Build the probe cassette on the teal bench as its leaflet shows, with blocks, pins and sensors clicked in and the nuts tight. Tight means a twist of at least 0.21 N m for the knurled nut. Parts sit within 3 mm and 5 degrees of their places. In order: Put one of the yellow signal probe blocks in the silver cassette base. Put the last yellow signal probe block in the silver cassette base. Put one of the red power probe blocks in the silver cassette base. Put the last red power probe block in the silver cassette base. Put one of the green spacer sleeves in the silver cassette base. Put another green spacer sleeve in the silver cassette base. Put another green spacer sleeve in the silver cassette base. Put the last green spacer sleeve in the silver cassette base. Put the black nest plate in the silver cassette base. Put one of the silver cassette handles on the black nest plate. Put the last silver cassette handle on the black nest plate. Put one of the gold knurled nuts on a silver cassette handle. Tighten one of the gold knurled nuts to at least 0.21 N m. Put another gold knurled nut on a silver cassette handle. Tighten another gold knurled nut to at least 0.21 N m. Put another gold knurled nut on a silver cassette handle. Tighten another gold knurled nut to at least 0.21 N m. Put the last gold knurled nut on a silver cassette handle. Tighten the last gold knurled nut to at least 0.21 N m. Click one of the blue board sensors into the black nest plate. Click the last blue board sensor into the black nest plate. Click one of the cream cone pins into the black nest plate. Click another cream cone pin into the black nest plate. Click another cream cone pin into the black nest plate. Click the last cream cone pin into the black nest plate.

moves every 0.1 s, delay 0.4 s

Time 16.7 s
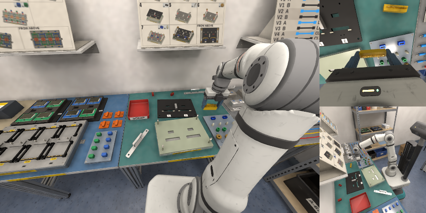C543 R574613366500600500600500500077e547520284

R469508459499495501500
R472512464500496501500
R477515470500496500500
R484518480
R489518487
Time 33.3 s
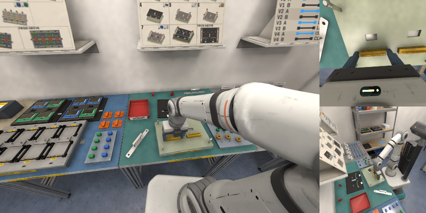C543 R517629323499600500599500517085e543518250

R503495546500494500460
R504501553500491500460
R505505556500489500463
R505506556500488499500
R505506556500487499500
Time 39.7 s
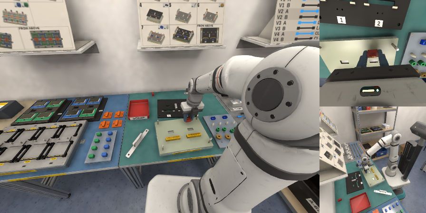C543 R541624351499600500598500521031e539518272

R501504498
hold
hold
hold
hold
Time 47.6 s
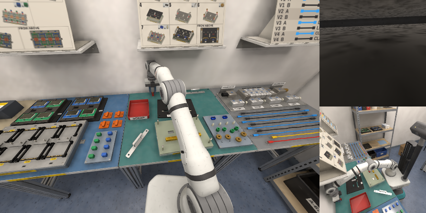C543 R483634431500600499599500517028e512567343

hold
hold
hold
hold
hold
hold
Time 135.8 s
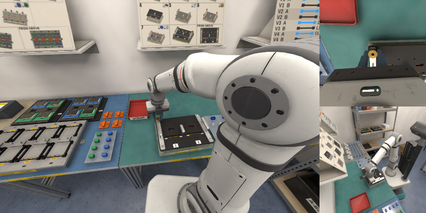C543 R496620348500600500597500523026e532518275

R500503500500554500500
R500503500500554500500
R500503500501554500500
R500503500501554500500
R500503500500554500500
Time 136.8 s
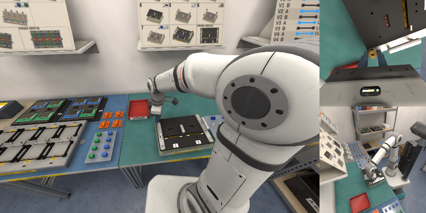C543 R496620348501600499477500403026e532518275

R500501500500478500500
R500499500500458500500
R500499500500449500500
R500500500500448500500
R500500500500447500500
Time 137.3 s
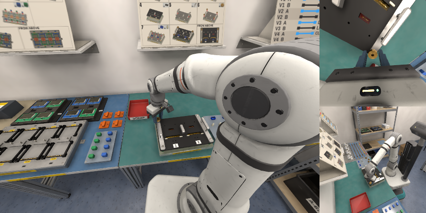C543 R496621348501600500434500425034e532518275

R500500500500447500500
R500500500500447500500
R500500500500447500500
R500500500500448499500
R500500500500448499500
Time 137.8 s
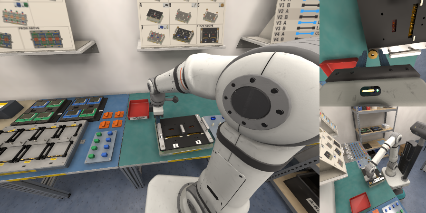C543 R496621348500600500520500402034e532518275

R500500500499447500500
R500500500499447500500
R500499500500447500500
R500499500500447500500
R500500500500447500500
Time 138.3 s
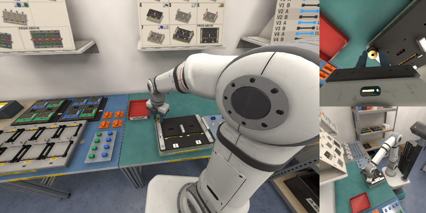C543 R496621348500600500592500460034e532518275

R500500500500448500500
R500500500500448500500
R500500500500447500500
R500500500501447500500
R500500500501447500500
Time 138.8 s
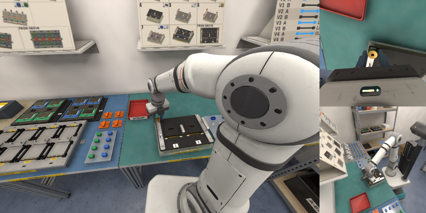C543 R496621348500600499585500553034e532518275

R500500499500447499500
R500500500500447499500
R500500500500448500500
R501500500500448500500
R500500500500447500500
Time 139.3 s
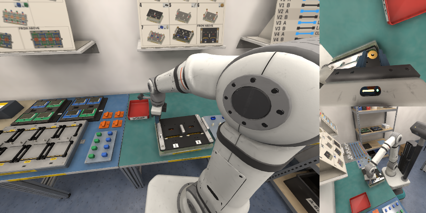C543 R496621348500600500504500600034e532518275

R500500500500451500466
R500500500500471500500
hold
R500499500500501500500
hold
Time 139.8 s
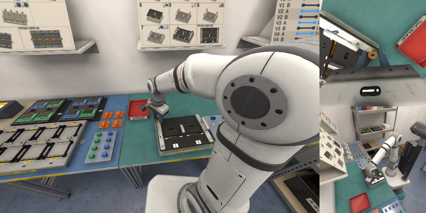C543 R496621348500600500427500568034e532518275

hold
R500499500500500500500
hold
hold
hold
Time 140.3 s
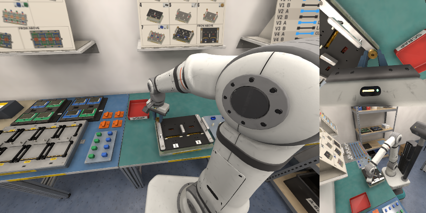C543 R496621348500600500412500548027e532518275

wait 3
R500498500500521500500
R500498500500543500500
R500498500500552500500
R500498500500553500500
R500498500500553500500
R500498500500553500500
R500498500500553500500
R500498500500553500500
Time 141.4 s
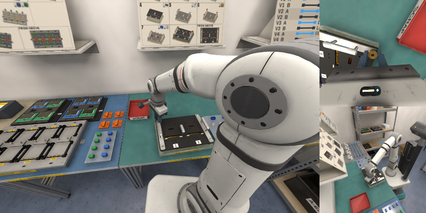C543 R497621348500600500445500584027e532518275

R500498500500552500500
R500498500501552500500
R500498500501553500500
R500498500500553500500
R500498500500553500500
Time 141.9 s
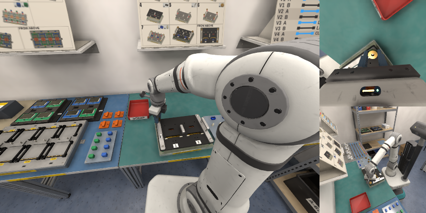C543 R497621347500600499538500592027e532518275

R500498500500553500500
R500498500500553500500
R500498500501553500500
R500498500501553500500
R500498500500553500500
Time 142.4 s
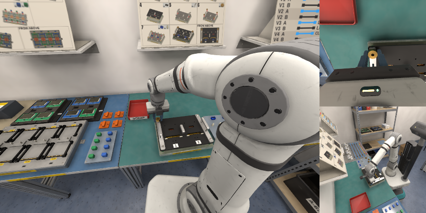C543 R496621347500600499599500512027e532518275

R500498500500553501500
R500498500500552501500
R500498500500552500500
R500498500501553500500
R500498500501553500500
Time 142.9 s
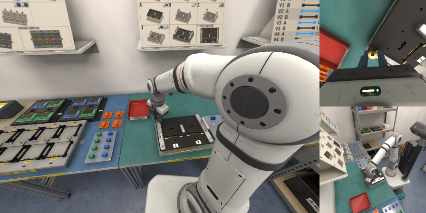C543 R496621347501600499566499425027e532518275

R500498500500553500500
R500498500500553500500
R500498500500549500510
R500498500500529500508
R500498500500505500500
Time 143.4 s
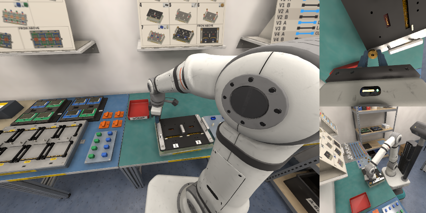C543 R496621347500600500486500401027e532518275

R500499499500478500500
R500500499500458500500
R500500500500449500500
R501500500500447500500
R501500500500447500500
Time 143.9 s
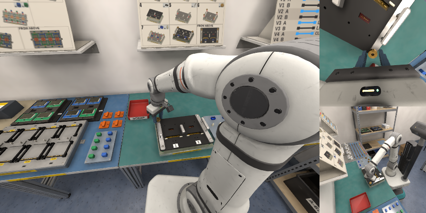C543 R496621348500600500433500425035e532518275

R500500500500447500500
R500500500500447500500
R500500500500448500500
R500500500500448500500
R500500500500447499500
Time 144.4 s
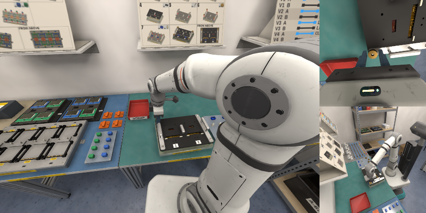C543 R497621348500600500520500402035e532518275

R500500500500447499500
R500499499500447500500
R500499500500447500500
R500500500500447500500
R500500500500448500500
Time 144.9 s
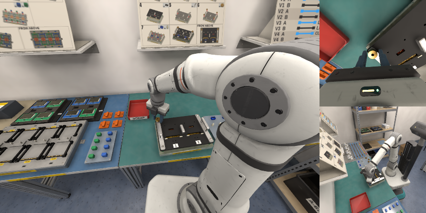C543 R496621348500600500588500452035e532518275

R500500500500448500500
R500500500500447499500
R500500500500447499500
R500500500500447500500
R500499500500447500500
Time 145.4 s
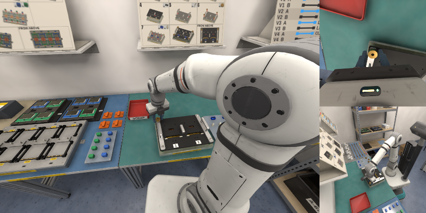C543 R496621347500600500589500545035e532518275

R500500500500447500500
R500500500500448500500
R500500500500448500500
R500500500500447500500
R500500500500447500500
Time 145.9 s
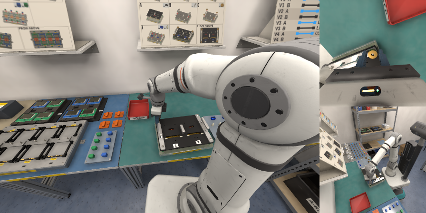C543 R496621348500600500504500600035e532518275

R500499500500451500465
R500499500500471500500
hold
R500500500501501500500
hold
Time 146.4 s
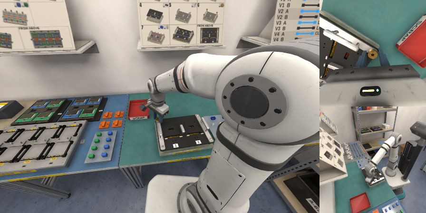C543 R496621348500600499421500561035e532518275

hold
R500500500500500500500
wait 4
R500501500
hold
hold
R500501500500522500500
R500501500500543500500
R500501500500552500500
R500501500500553500500
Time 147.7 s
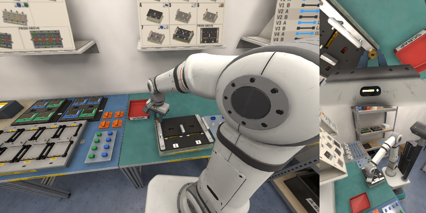C543 R496621348500600500412500548026e532518275

R500501500500554500500
R500501500500554500500
R500501500500553500500
R500501500500553501500
R500501500500553501500
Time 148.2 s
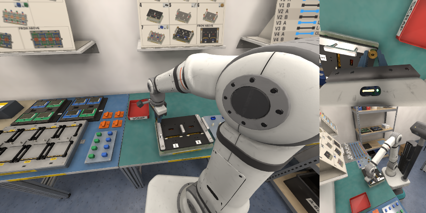C543 R496621348500600500462500593026e532518275

R500501500500554500500
R500501500500554500500
R500501500500553500500
R500501500500553500500
R500501500500553500500
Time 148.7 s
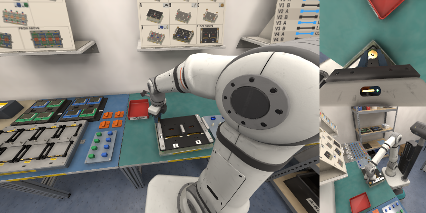C543 R496621348500600500554500584026e532518275

R500501500500553500500
R500501500500553500500
R500501500500553500500
R500501500500554500500
R500501500500554500500
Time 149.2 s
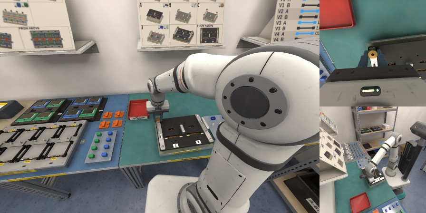C543 R496621348500600500600500503026e532518275

R500501500500553500500
R500501500500553500500
R500501500500553500500
R500501500501553500500
R500501500501554500500
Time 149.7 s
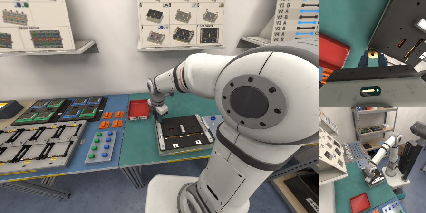C543 R496621348500600499566499425026e532518275

R500501500500554500500
R500501500500549500510
R500501500500529500508
R500501500500505500500
R500501500500479500500
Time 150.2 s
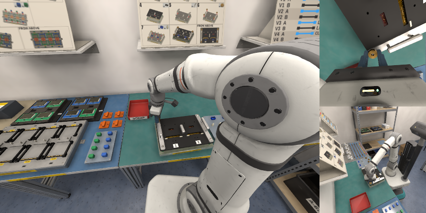C543 R496621348500600500467500406026e532518275

R500500500500459500500
R500500500500449500500
R500500500500447500500
R500500500500447500500
R500500500500447500500
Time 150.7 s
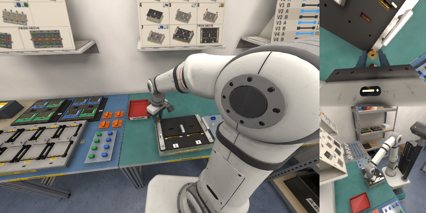C543 R496622348500600499439500421034e532518275

R500500500500447500500
R500500499500447500500
R500500499500447500500
R500500500500448500500
R500500500500448500500
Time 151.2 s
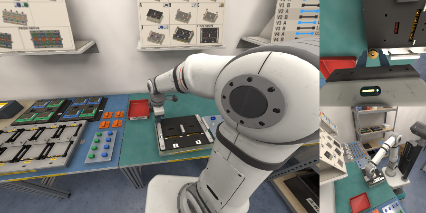C543 R496622348500600500520500402034e532518275

R500499500500447500500
R500499500500447500500
R500500500500447499500
R500500500500447499500
R500500500500447500500
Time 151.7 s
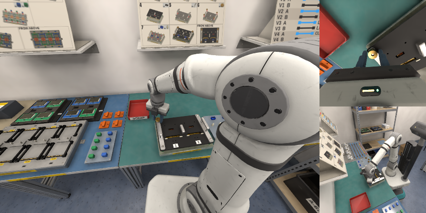C543 R496622347500600500595500469034e532518275

R501500500500448500500
R501500500500448500500
R500500500500447500500
R500500500500447500500
R500500500500447499500
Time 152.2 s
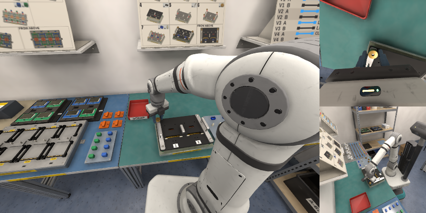C543 R496622347500600500585500553034e532518275

R500500500500447499500
R500500500500447500500
R500499500500448500500
R500499500500448500500
R500500500500451500466
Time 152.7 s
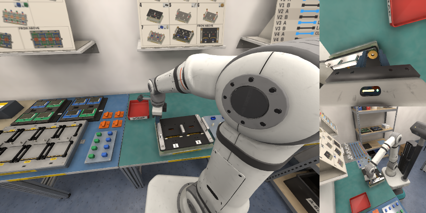C543 R497622347500600500495500600034e532518275

R500500500500470500500
R500500500500491500500
R500500500500501500500
hold
hold
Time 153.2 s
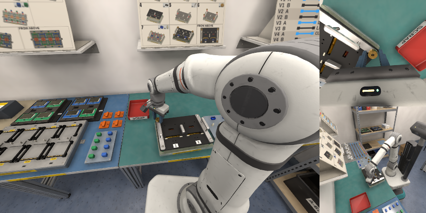C543 R496622348500600500416501554034e532518275

hold
hold
R500500500500522500500
R500500500500544500500
R500500500500554500500
R500500500500554500500
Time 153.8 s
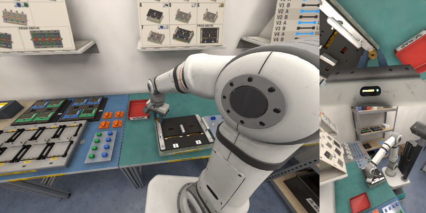C543 R496622348500600500412500548027e532518275

R500500500500554500500
R500500500500554500500
R500500500500554500500
R500500500501554500500
R500500500501554500500
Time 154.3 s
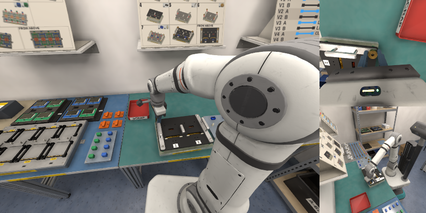C543 R496622348500600499464501593027e532518275

R500500500500554500500
R500500500500554500500
R500500500500554500500
R500500500500554500500
R500500500500554500500
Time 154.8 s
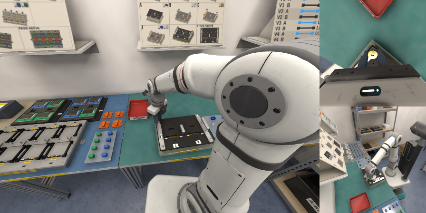C543 R496622348500600500566500575027e532518275

R500500500500554500500
R500500500501554500500
R500500500501554500500
R500500500500554500500
R500500500500555501500
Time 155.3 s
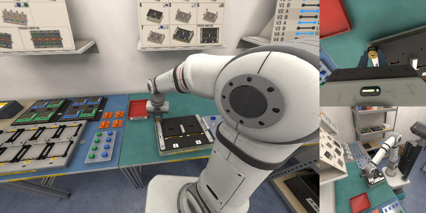C543 R496622348500600499599500486027e532518275

R500500500500553501500
R500500500500547500500
R500500500500539500500
R500500500500531500500
R500500500500525500500
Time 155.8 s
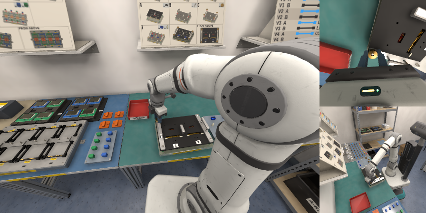C543 R496622348500600500543499410027e532518275

R500500500500519500500
R500500500500514500500
hold
R500500500500503500500
hold
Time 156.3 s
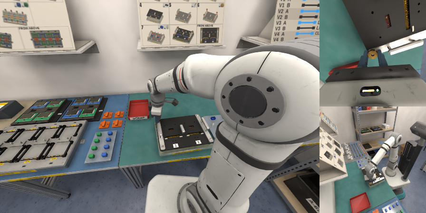C543 R496622348500600499484499401027e532518275

hold
R500500500500516500500
R500500500500530500500
R500500500500524500500
hold
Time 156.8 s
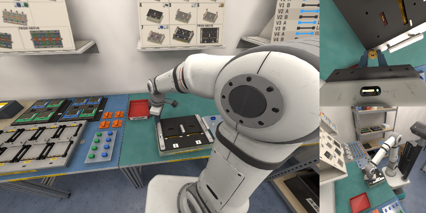C543 R496622348500600499475499403026e532518275

R500500499501503500500
hold
hold
R500500500500500500500
hold
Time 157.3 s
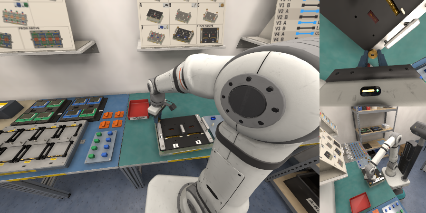C543 R496622348500600499449500414026e532518275

hold
hold
R500500500500500500510
R500500500500500500509
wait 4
R500492500
R501484499
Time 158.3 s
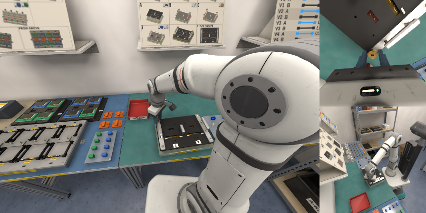C543 R496622348500600500449500414035e532518275

R502474499
R506468499500499500500
R518471496500495500500
R532479493500489500505
R545489491500478499500
R552497490500469499500
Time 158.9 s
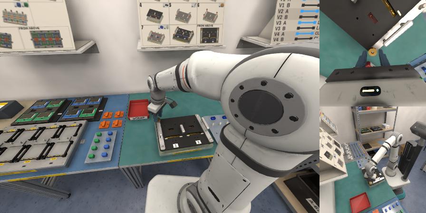C543 R497616347500600500449500414035e534518272

R556501488500463499500
R557503488500460499500
R556503488500459499500
R556503489499460499500
R557503489499460499500
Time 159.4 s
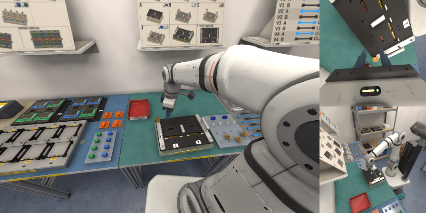C543 R514607344500600500476500403040e539517260

R557503489500460499500
R557503488500460498500
R557503488500459498500
R556505488500459499500
R556507488500460499500
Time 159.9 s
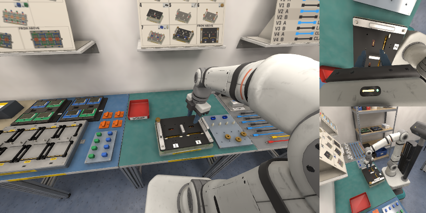C543 R541608339499600500540500409040e538518252

R555512489500460498500
R551518490499462498500
R541526492499469499500
R530530494500478499500
R519530496500487499500
